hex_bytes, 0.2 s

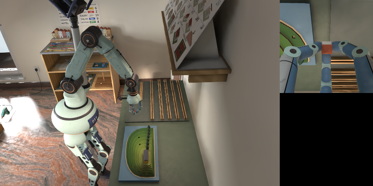R -87 951 1144, 0 100 1, 52 -1 85, 13, tips 0 -16 147, 15 9 147, -8 5 146. Base. Camera 1909, -3 57 82, 100 6 0

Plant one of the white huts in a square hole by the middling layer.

68A617802800800800FFF800800800800800800800800800800800800
